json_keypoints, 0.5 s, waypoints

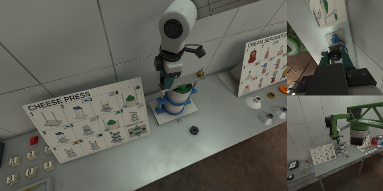R 789 -29 270, 1 0 -100, 99 -16 1, 40. Base. Camera 508 169 668, 52 -20 -83, -36 -93 0
{"arm": {"points": [788.2, -28.0, 389.7, 759.2, -23.9, 269.5, 818.5, -33.3, 269.9]}, "base": [0.0, 0.0, 0.000]}

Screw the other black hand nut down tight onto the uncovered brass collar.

{"arm": {"points": [787.2, -28.4, 390.3, 751.8, -23.5, 270.1, 823.9, -34.8, 270.5]}, "base": [0.0, -0.1, 0.000]}
